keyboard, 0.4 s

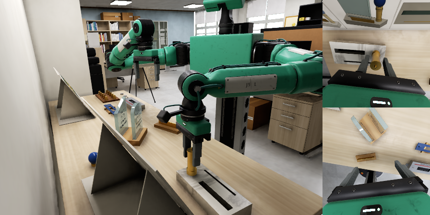R -71 158 931, 0 100 0, -78 0 62, 110. L 75 321 511, -1 100 -1, -36 1 93, 42. Camera 411, -1 31 95, 100 4 0

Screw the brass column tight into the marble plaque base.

L> f1 q40
